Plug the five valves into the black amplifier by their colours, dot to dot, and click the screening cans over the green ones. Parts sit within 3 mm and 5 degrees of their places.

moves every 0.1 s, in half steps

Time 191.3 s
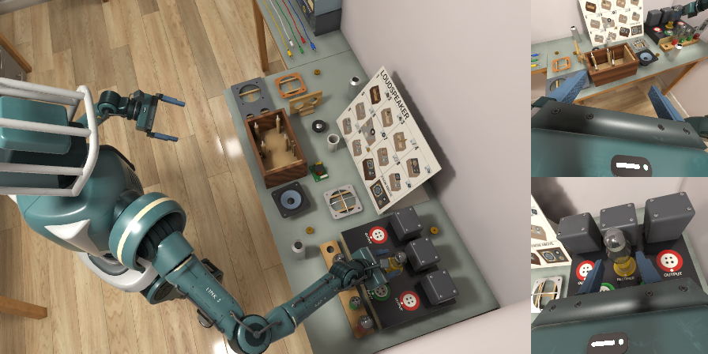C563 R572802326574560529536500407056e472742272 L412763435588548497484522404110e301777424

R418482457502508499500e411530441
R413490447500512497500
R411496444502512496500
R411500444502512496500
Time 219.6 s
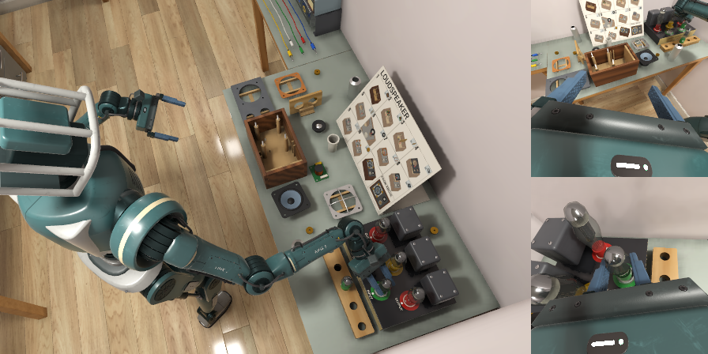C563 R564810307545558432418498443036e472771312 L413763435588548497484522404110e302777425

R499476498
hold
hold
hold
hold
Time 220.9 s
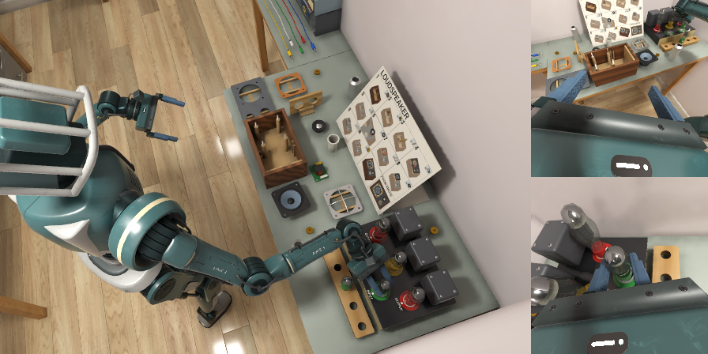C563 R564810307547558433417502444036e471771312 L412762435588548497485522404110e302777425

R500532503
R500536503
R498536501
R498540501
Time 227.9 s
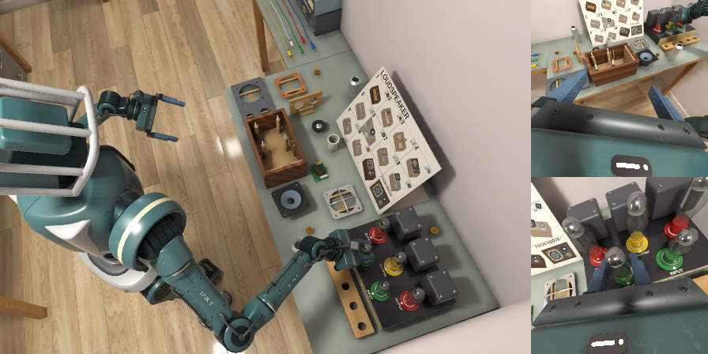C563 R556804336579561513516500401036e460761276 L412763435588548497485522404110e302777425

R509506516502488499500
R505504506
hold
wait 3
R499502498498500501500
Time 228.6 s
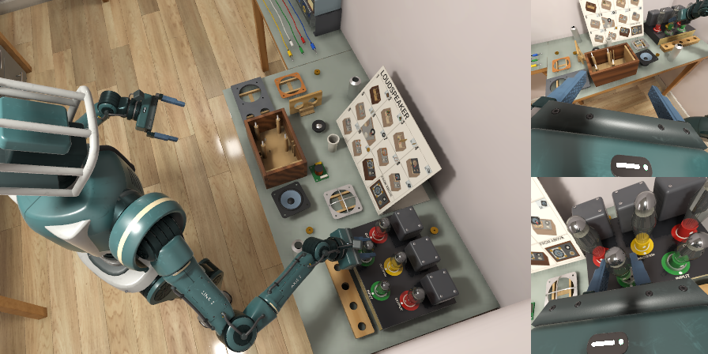C563 R558804337578560516519501402036e462760276 L412763435588548497484522404110e302777425

R499504496
R502504493
R504502495
R502504496
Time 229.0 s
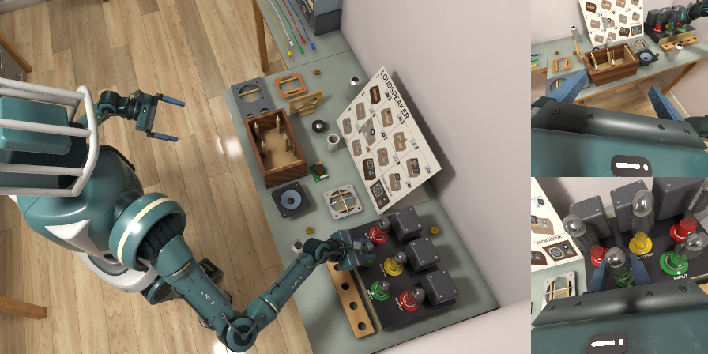C563 R558805336578561515519500402036e462760276 L412763435588548497484522404110e302777425

R501508494
R500512497498500501500
R500514500
R500516500
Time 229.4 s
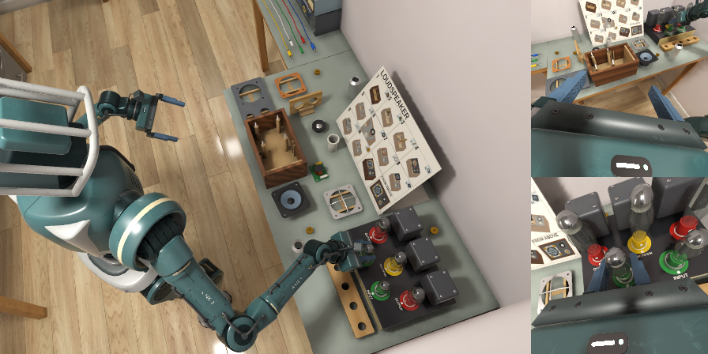C563 R558807335578561515519500402036e462760277 L412763435588548497484522404110e302777425

R500522500
R498526501
R498530501
R498534501501498502500
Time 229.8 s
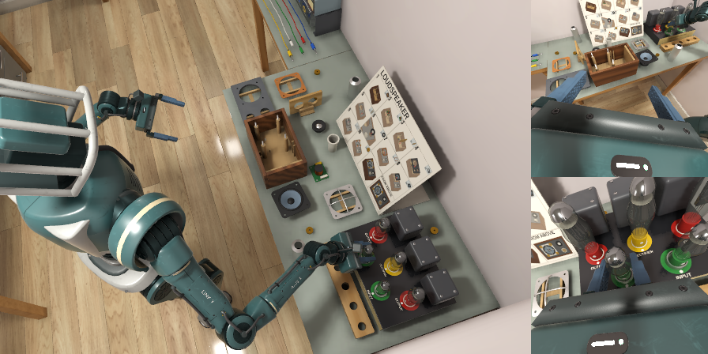C563 R558810335579560515519499402036e461762278 L412762435588548497485522404110e302777425

R497538500
R494540499501500504500
hold
hold
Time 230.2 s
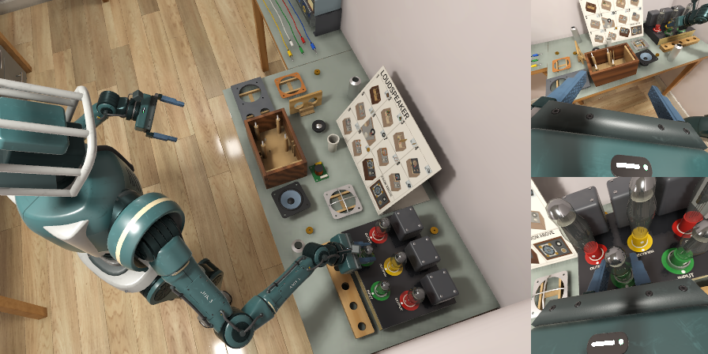C563 R558811335580558515519499402036e460763279 L412762435588547497485522404110e302777425

hold
R497524500
R497516500
R497508500
R497500500e503494498
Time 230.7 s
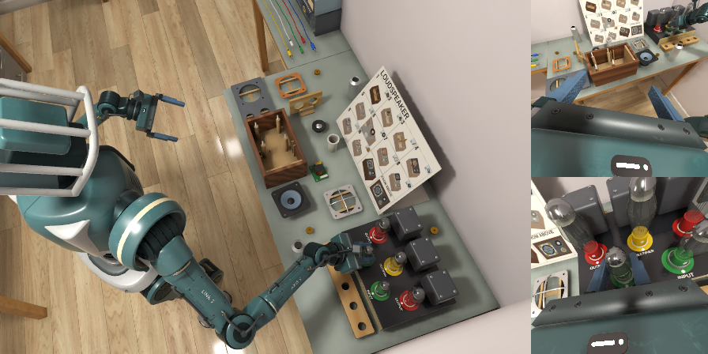C563 R558811335579559515519499402036e461762278 L412763435588548497485522404110e302777425

R497498500
hold
hold
R498498501498500501512
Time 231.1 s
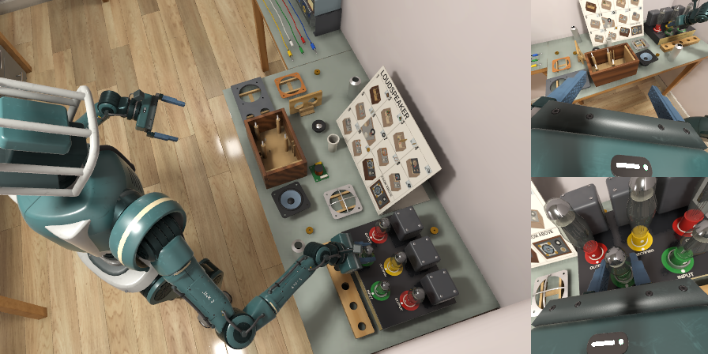C563 R558811335578560515520500402036e461762278 L412762435588548497485522404110e302777425

hold
hold
hold
R493496498
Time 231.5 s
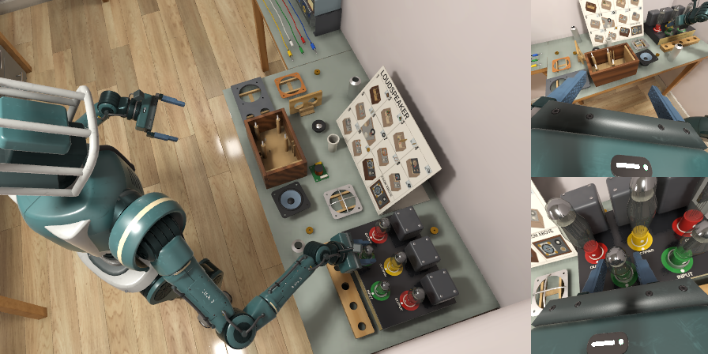C563 R558811335578561515520499402048e461762278 L412763435588548497484522404110e302777425

R482486496
R464478495
R441472494501498502500
R419474498503498500514e447500462
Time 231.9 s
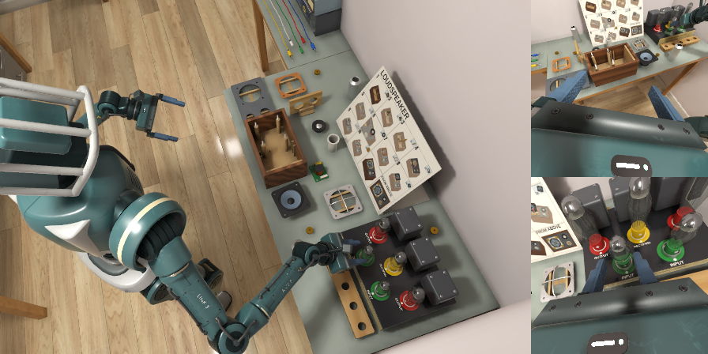C563 R550807334578561515520499402048e457760273 L412763435588548497484522404110e302777425

R405482503503498500500e436508468
R398492507500496500500e430512473
R396498508500496500500e428510477
R394500509501496502500e426510481
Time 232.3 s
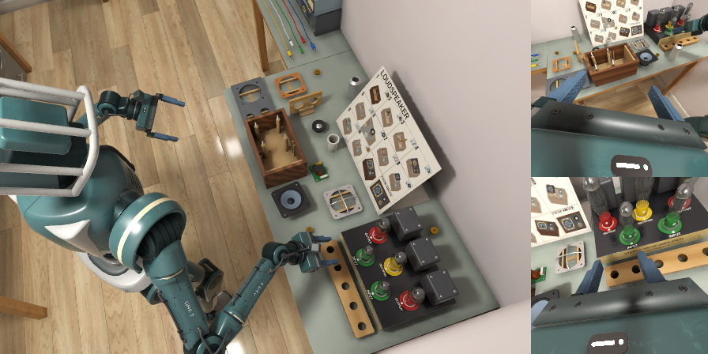C563 R526804336577561518523500403062e442762266 L412763435588548497484522404110e302777425

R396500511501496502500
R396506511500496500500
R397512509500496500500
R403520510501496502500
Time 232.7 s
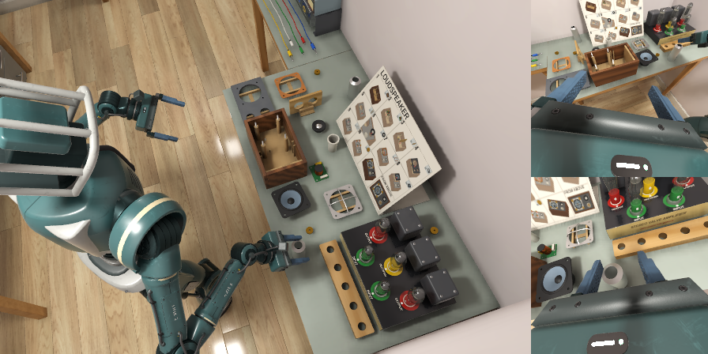C563 R504806338576561520526500403062e425763264 L412763435588548497484522404110e302777425

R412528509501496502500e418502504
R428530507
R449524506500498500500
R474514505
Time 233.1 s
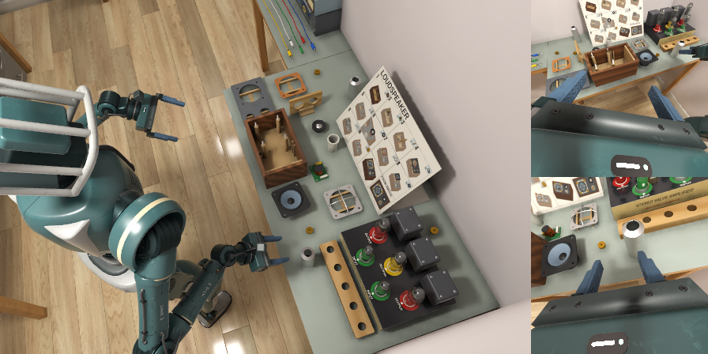C563 R491811339576561521527500404062e410764265 L412762435588548497485522404110e302777425

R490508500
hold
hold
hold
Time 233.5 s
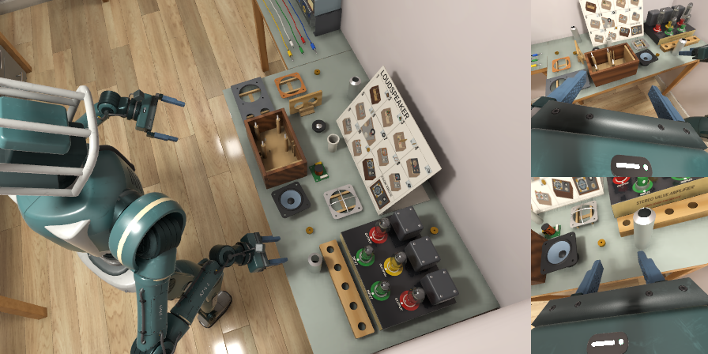C563 R490812339576562522527500404062e409764265 L412763435588548497484522404110e301777425

R511500492500504500500
R526500481500508500500
R542500466500516500500
R552500459500520500500
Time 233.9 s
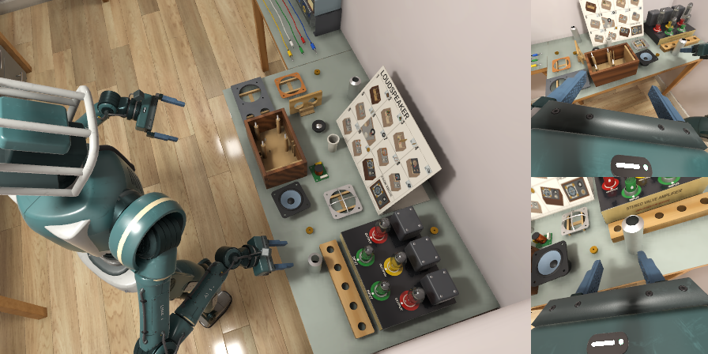C563 R496812334577562515519500402062e411764265 L412763435588548497484522404110e301777425

R545498464500518500500
R532498473500514500500
R516500485500508500500
hold
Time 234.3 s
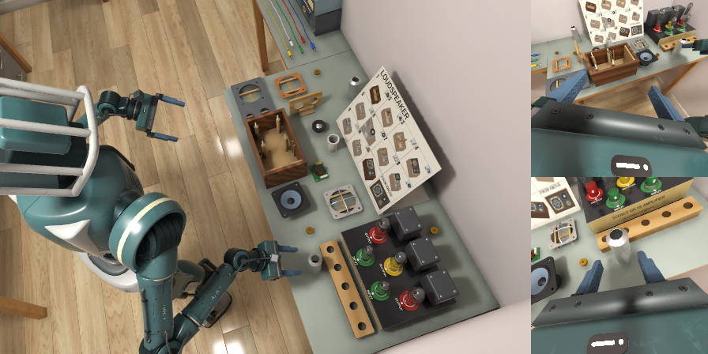C563 R502812329578562509511500401062e413765266 L412763435588548497484522404110e301777425

hold
R500500500
R503500500
R513508500
R525516504e516514511
R542526506498500501500e530520517
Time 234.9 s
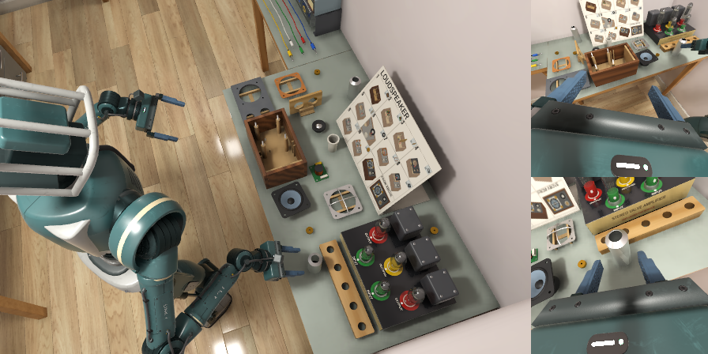C563 R504813330578562509511500401062e415767267 L412763435588548497485522404110e301777425

R554532505
R554532505
R544526505
R528518504
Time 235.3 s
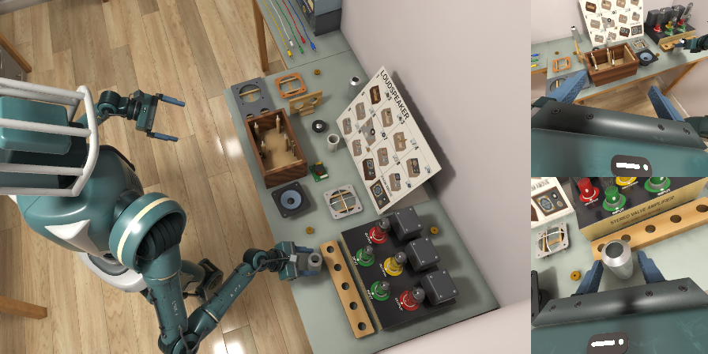C563 R515820331578562508511500401062e424770271 L412763435588548497484522404110e301777425

R517512502
hold
R502502499
hold
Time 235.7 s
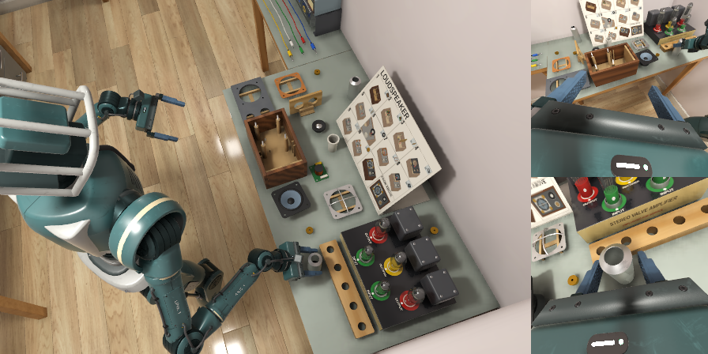C563 R517821331578562509511500401062e426771272 L412763435588548497484522404110e301777424

R500500500500500500461
hold
hold
hold
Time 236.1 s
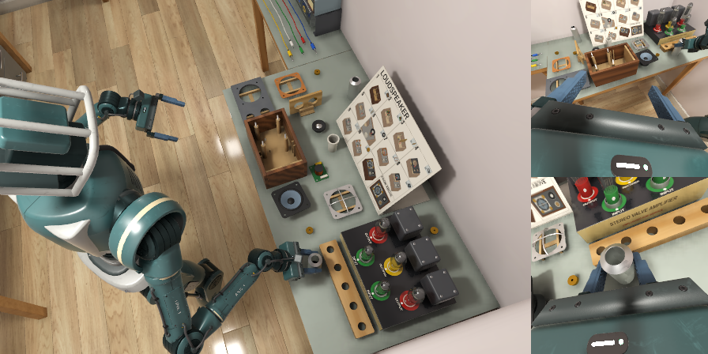C563 R517821331578562508511500401045e426771272 L412763435588548497484522404110e301777424

hold
hold
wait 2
R500488500
R500474500
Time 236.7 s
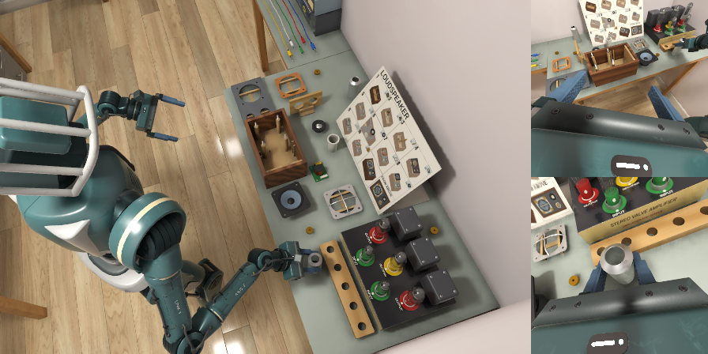C563 R517820331578562509511500401045e426771271 L412763435588548497484522404110e301777425

R502454499
R506438498
R521428502500502500500e532486489
R538428504500504500500e544492499
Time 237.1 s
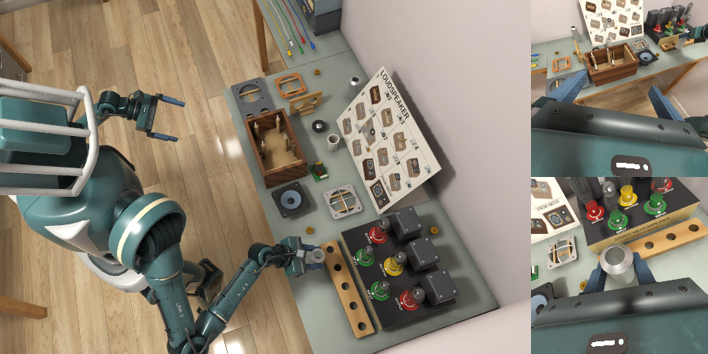C563 R519808331578562508510500401045e430767268 L412763435588548497485522404110e302777425

R558430507500506500500
R573434508499508498500
R580436507499510498500
R583436508499510498500
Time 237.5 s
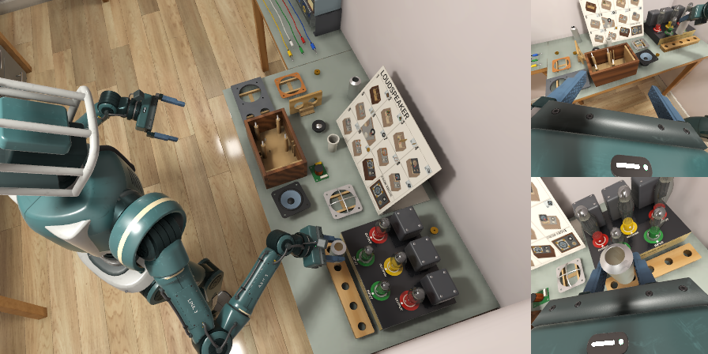C563 R536792333578562503504500400045e446765271 L412763435588548497485522404110e302777425

R584440509499508498500
R586446508499508498500
R579460509500508500500e564484535
R566472508500506500500e550488533
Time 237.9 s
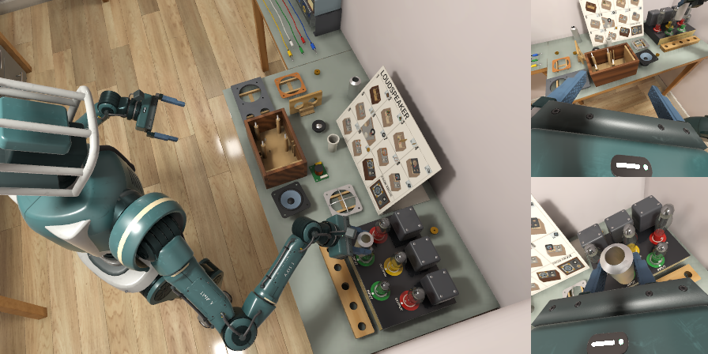C563 R553782335578562499498500400045e462761278 L412763435588548497485522404110e302777425

R544486505
R524494502502502499500
hold
R503500500
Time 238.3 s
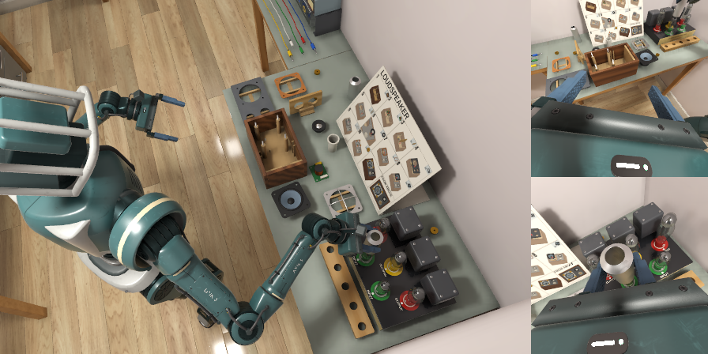C563 R558781335579562498497501400045e466760281 L412763435588548497484522404110e302777425

hold
hold
R500508500
R497516500498500501500
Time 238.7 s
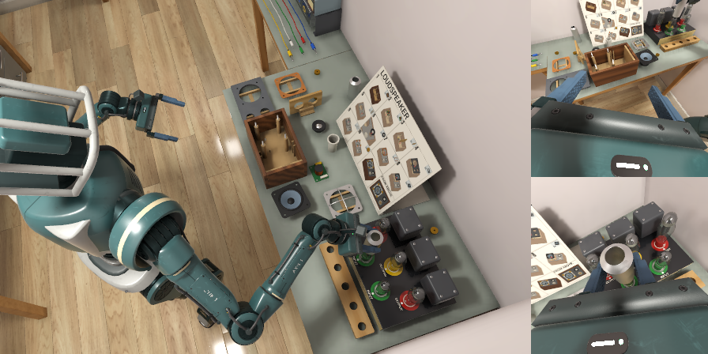C563 R558782335579562498497501400045e466760281 L412763435588548497484522404110e302777425

R497530500
R498542501
R498552501
R500554500
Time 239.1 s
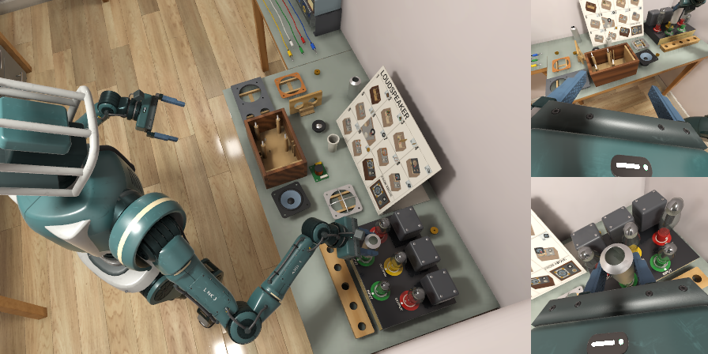C563 R558791335578562497497500400045e464762281 L412763435588548497484522404110e302777425

R500554500
R498550501
R498538501e487516510
R498526501
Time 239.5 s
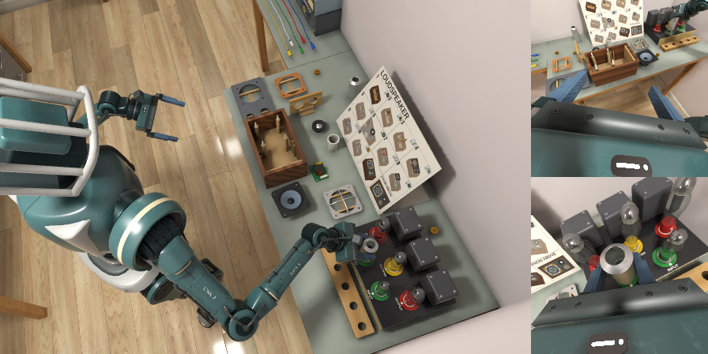C563 R557801335578562497497500400045e462766283 L412762435588548497484522404110e302777425

R500512500
hold
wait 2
R500500500
R502502499
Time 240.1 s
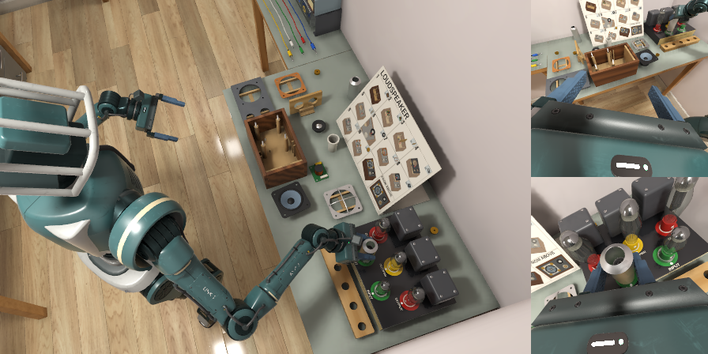C563 R557802335578562497497500400045e461766284 L412763435588548497484522404110e301777425

R502506499
R502510499
R500514500
R500516500
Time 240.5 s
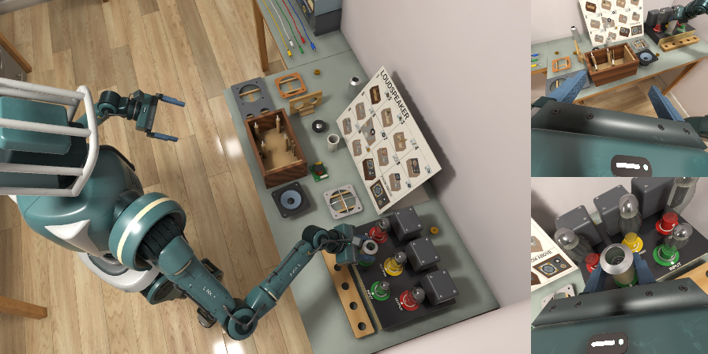C563 R558804335578562497497500400045e461767284 L412763435588548497484522404110e301777425

R500520500
R500522500
R500524500
R500530500
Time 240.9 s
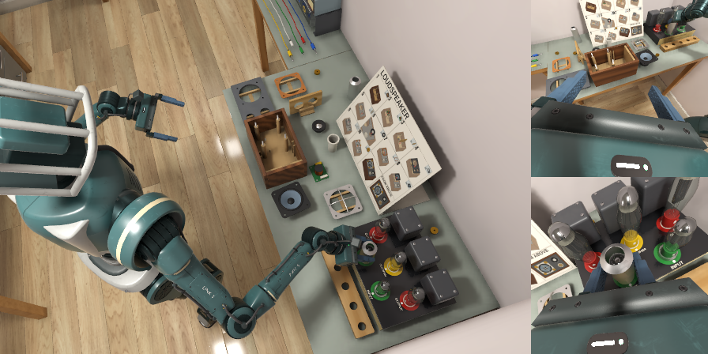C563 R558807335579561497497500400045e461768285 L412762435588547497485522404110e301777425

R500536500
R500540500
R500542500
hold
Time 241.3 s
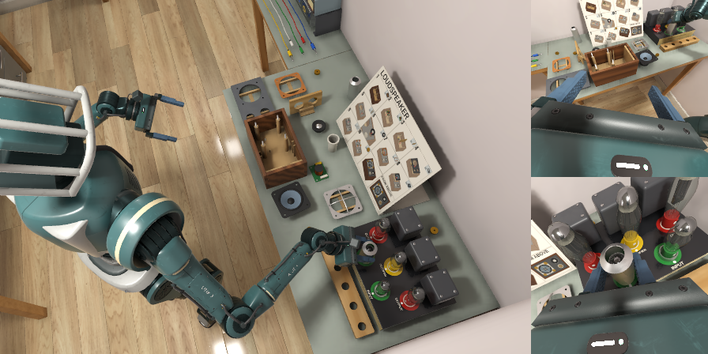C563 R558807335580560497496500400045e460768285 L411762435588547497485522404110e301777424

hold
R500534500
R498528501
R498518501
R498508501
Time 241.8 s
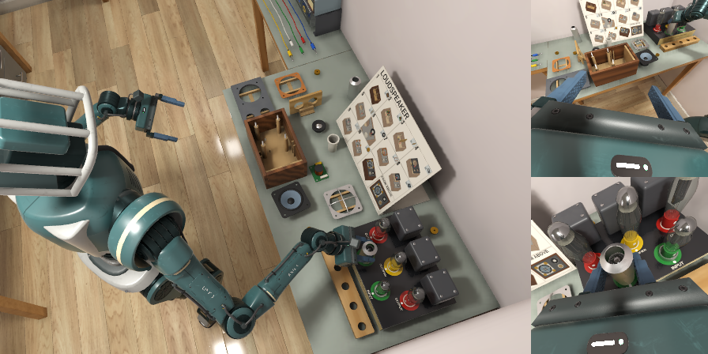C563 R558807335580560497496500400045e460768285 L412763435588548497485522404110e301777424

R498502501
R498496501e503498500
hold
hold
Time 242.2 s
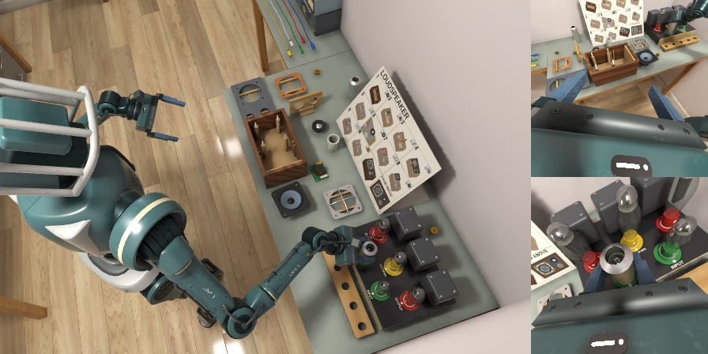C563 R558807335579561497496500400045e460768285 L412763435588548497485522404110e302777425

R500494503500498503518
hold
R498496501
hold
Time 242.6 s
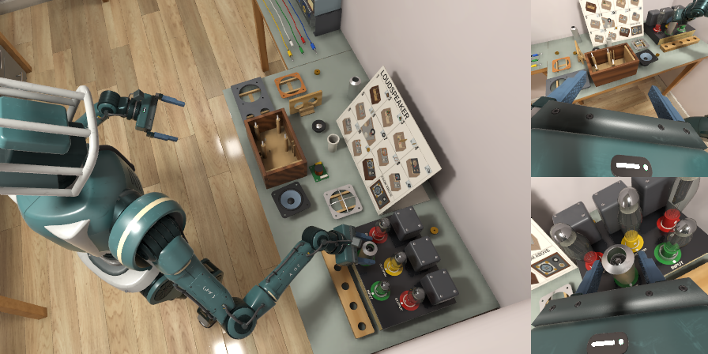C563 R558806335579562498497500400062e461768285 L412762435588548497485522404110e302777425

R497500500
R487492500
R474480502500502500500
R459470508500506497500
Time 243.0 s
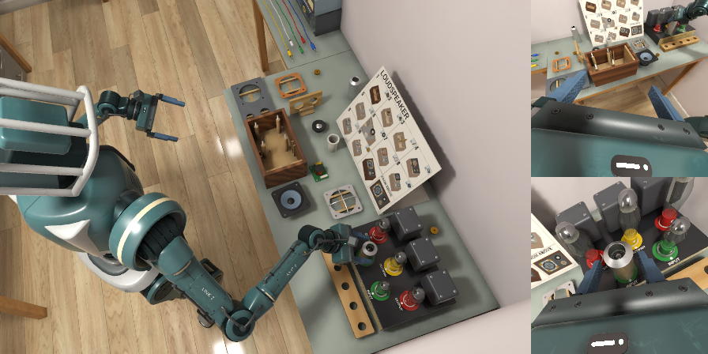C563 R555804335578562497497500400063e459767283 L412763435588548497484522404110e302777425

R449462516500512497500
R451464524501520494500
R460470530500524493500
R470480527500522493500
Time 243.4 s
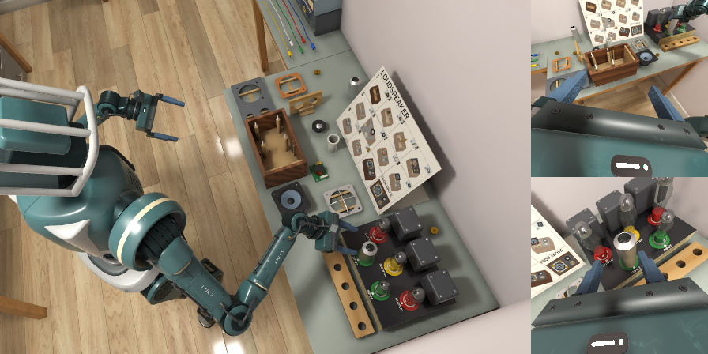C563 R544796341580558485482500402063e457772287 L412763435588548497485522404110e302777425

R483488518499516496500
R492494509
R498498504500502500500
hold
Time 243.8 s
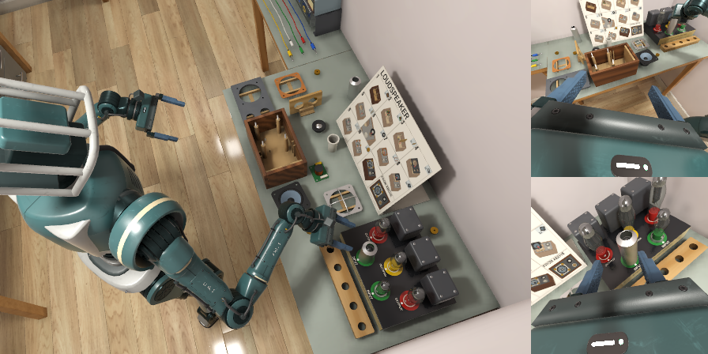C563 R542795343580557481477500403063e457774291 L412762435588548497484522404110e302777425

hold
hold
B506500507
B518500520
B531501535
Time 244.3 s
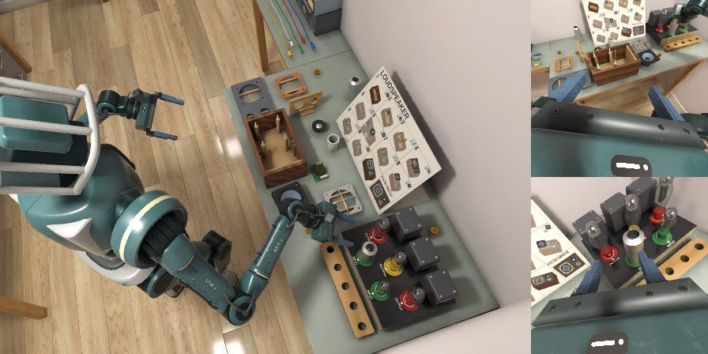C563 R544795349580557483479501402063e460774296 L411762438588548499487522403110e301777425

B543502548
B552502558
B559503566
B563504571
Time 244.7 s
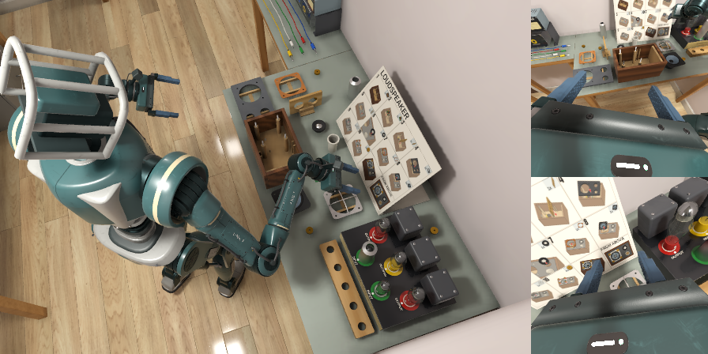C563 R552795397582557497496500400063e478774330 L407762462587548513503522402110e300777431

B564504572
B563504571
R499500498 B558503566
B552503559
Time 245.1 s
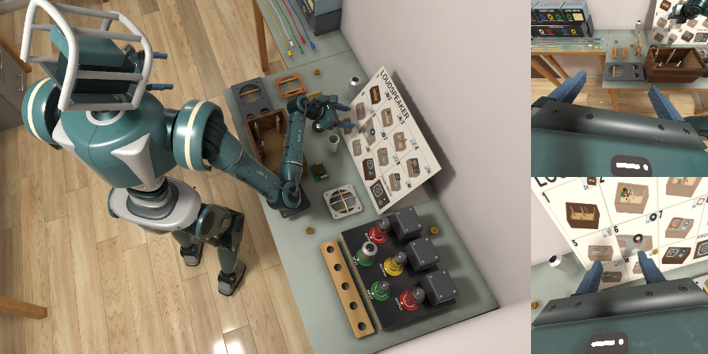C563 R551795458581558513517500401063e493774378 L395763492582548531523522405110e297777439

B543502549
B532501536
B519500522
B507500509
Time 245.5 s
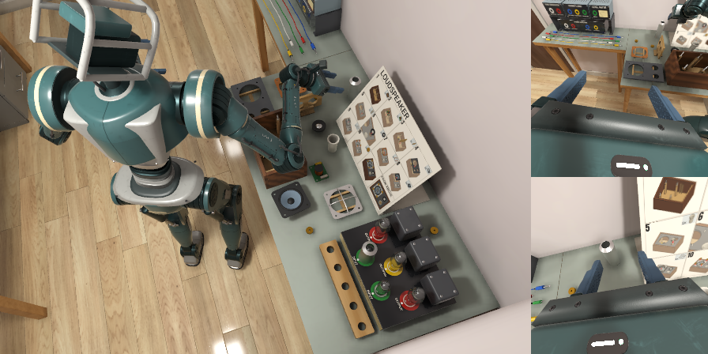C563 R545795491579558522528500404063e496774404 L386763507578548540534521408110e295777443

hold
hold
hold
hold
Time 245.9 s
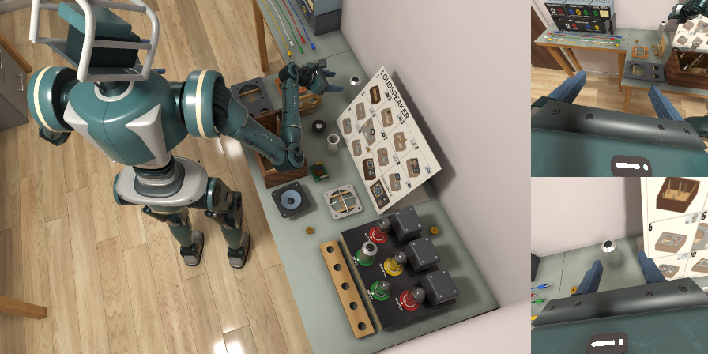C563 R545795491579557523528500404063e496774404 L386763506578548541534522409110e295777442

hold
hold
R505508504
R512518509
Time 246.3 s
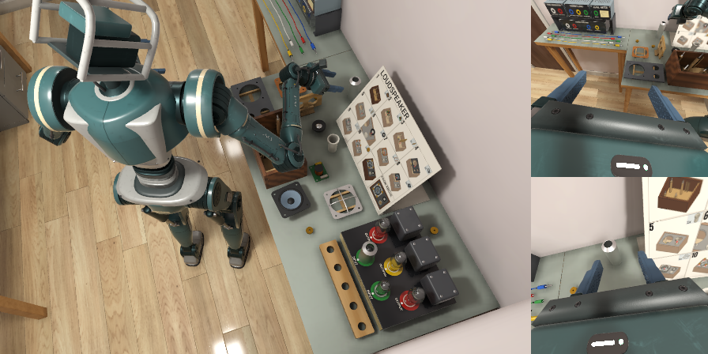C563 R545796492579557523528500404063e496774404 L386763506578548541534522409110e295777442

R522532516
R528544521
R532550523500502500500
R530548523
